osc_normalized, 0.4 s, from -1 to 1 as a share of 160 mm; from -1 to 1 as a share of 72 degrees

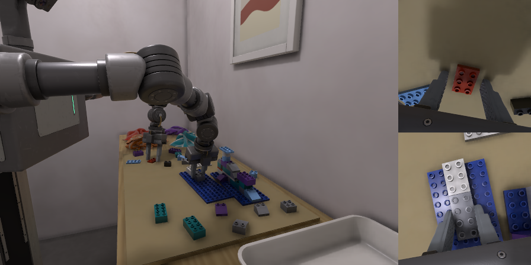R 538 125 38, -13 36 -92, 94 34 0, 31. L 338 359 27, -11 -17 -98, 86 -52 0, 49. Base. Camera 486 -653 361, 7 98 -20, 100 -8 -1

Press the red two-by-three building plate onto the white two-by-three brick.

[0.001, 0.002, 0.001, 0.000, 0.000, 0.000, 0.10, 0.000, 0.000, 0.000, 0.000, 0.000, 0.000, 1.00, 0.000, 0.000, 0.000]
